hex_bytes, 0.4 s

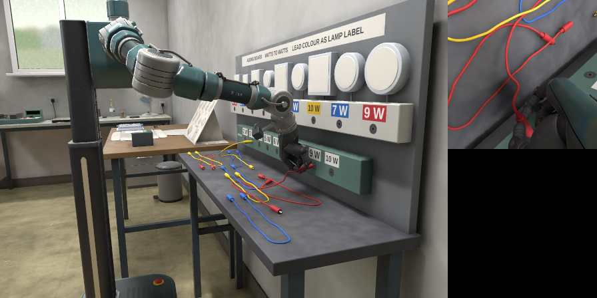R 235 231 907, 69 68 -24, -26 54 80, 0, tips 21 37 105, 19 58 108, 7 45 62, -10 43 56, -22 42 51. Base. Camera 1085, 0 18 98, 100 3 0

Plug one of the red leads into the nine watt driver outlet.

7E37F98187F579B7FDFFF800800800800800800800800800800800800800800800800801803
